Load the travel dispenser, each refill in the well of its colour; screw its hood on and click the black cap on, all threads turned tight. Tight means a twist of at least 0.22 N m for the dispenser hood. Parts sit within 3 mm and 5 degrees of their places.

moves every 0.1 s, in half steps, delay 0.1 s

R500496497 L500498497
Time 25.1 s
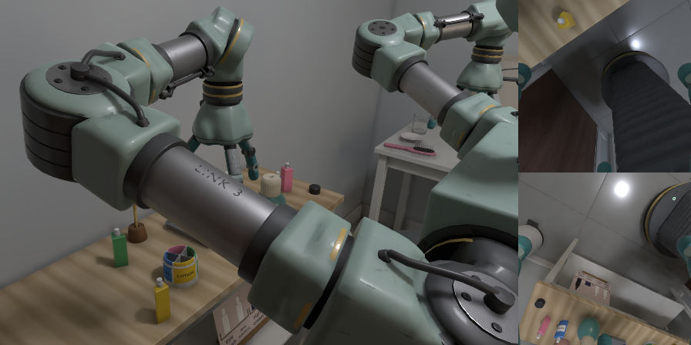C525 R625581485500600500437500422142t500418647i571541647m429541647e560536463 L488587408500600500563500578142t500582647i571459647m429459647e459537344

B501498500
B503493500
R501498499 L501498499 B507487501
B510480501
B513473501
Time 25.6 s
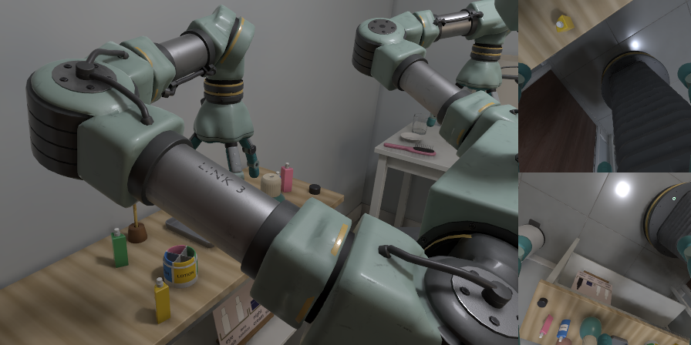C525 R625581488500600500437500422142t500418647i571541647m429541647e561536466 L488587411500600500563500578142t500582647i571459647m429459647e460537347

B516466501
B519460501
B522455502
B524451502
B526448502
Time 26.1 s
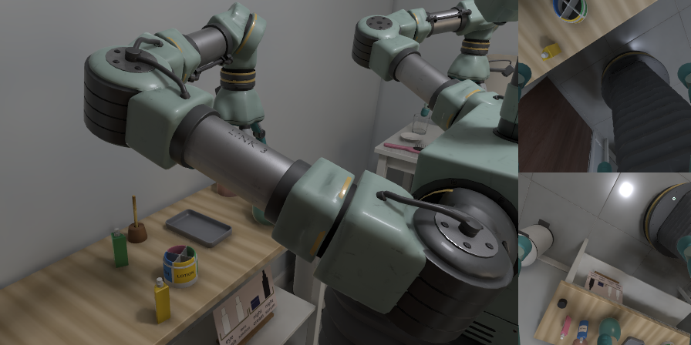C525 R630581512500600500438500422142t500418647i571541647m429541647e565536487 L493587433500600500562500578142t500582647i571459647m429459647e465538367

B527444502
B529441502
B530438502
B531437503
B531436503
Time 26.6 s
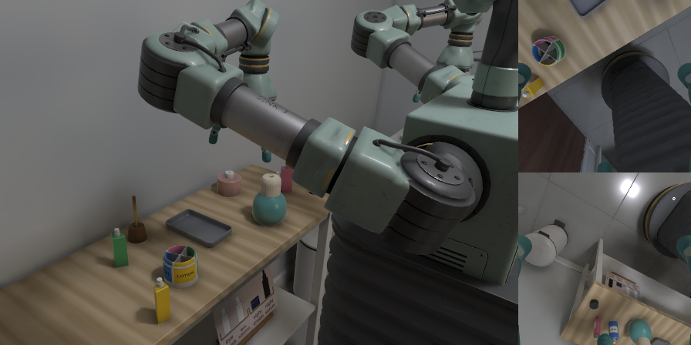C525 R636581547500600500438500421142t500418647i571541647m429541647e572536521 L500587467500600500562500579142t500582647i571459647m429459647e472537400

B531436502
B530437502
B529439502
B528441502
B527444502
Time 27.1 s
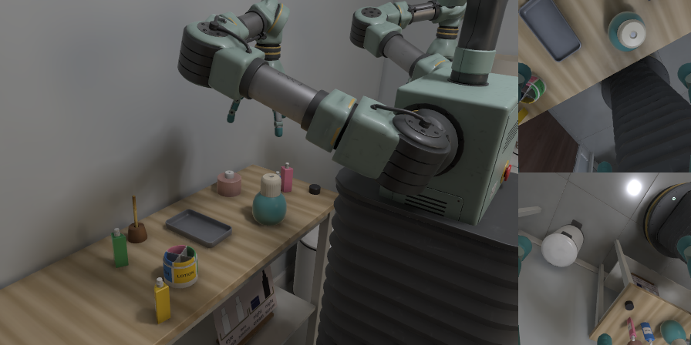C525 R643581585500600500439500421142t500418647i571541647m429541647e579536558 L508587504500600500561500579142t500582647i571459647m429459647e480537436

B526448503
B524452502
B521457502
B518463501
B515468501
